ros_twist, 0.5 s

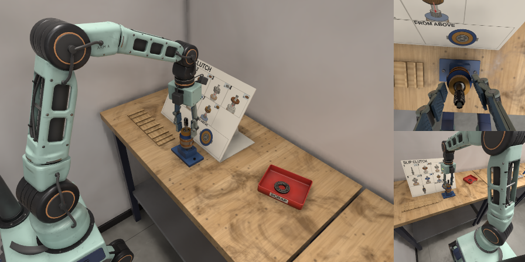R 499 82 130, 0 0 -100, 33 -94 0, 53. Base. Camera 63 -564 722, 47 63 -61, 80 -60 0

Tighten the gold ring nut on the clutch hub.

twist: {linear: {x: 0.002, y: -0.001, z: -0.001}, angular: {x: 0.00, y: 0.00, z: 1.42}}
gripper: {position: 0.053}
cmd_vel: {linear: {x: 0.000, y: 0.000}, angular: {z: 0.000}}
